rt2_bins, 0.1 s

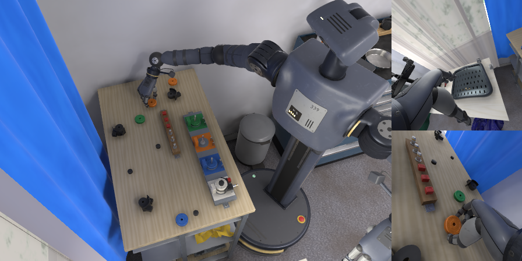R 319 -672 19, 0 0 -100, 96 27 0, 29, tips 15 15 125, 16 75 125, 7 43 71, -10 40 63, -21 39 56. L 380 360 400, 0 0 -100, -100 0 0, 96, tips 15 12 123, 21 -106 124, 4 -106 125, -13 -107 122, -28 -104 102. Base. Camera 809 235 1199, -38 -43 -82, -75 66 0

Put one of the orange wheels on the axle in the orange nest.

0 127 135 137 129 127 133 218 128 128 128 128 128 128 128 128 128 128 128 128 129 128 127 128 128 128 128 128 128 0 128 128 128 128 128 128 128 128 128 128 128 128 128 128 128 128 128 128
